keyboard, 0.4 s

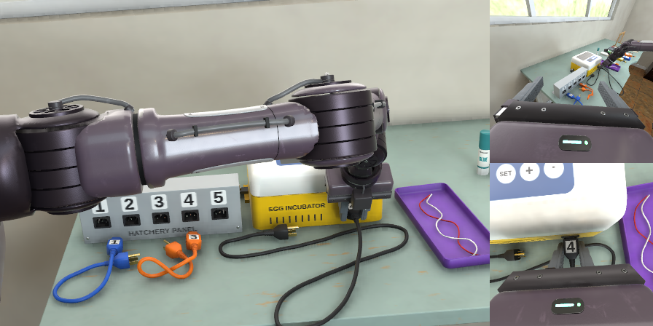R 163 648 1138, -2 89 47, 100 0 5, 26. L -459 344 964, 71 27 65, 68 -1 -73, 110. Camera 686, -3 42 90, 100 6 0

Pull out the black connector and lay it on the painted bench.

R> d2 r2 s18 x26 L> r1 s5
